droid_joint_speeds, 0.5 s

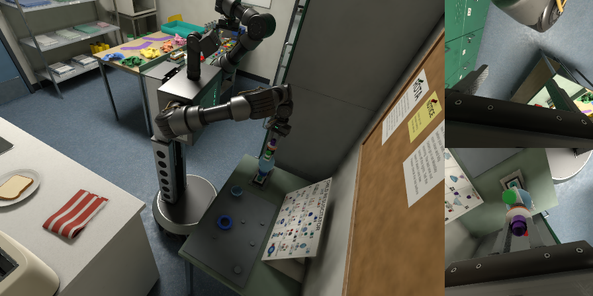R joints 117 -7 -109 85 -70 28 113, 497 42 1040, 0 0 -100, -94 34 0, 28. L joints 140 -11 16 126 83 81 -161, 76 380 1362, -6 14 -99, -99 -12 4, 110. Torso joints 729. Base. Camera 484 -893 1807, -19 69 -69, 93 35 9

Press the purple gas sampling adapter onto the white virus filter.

[0.00, 0.01, 0.01, 0.01, 0.01, -0.01, 0.01, 0.65, 0.00, 0.00, 0.00, 0.00, 0.00, 0.00, 0.01, 0.00, 0.000, 0.000, 0.000, 0.000]
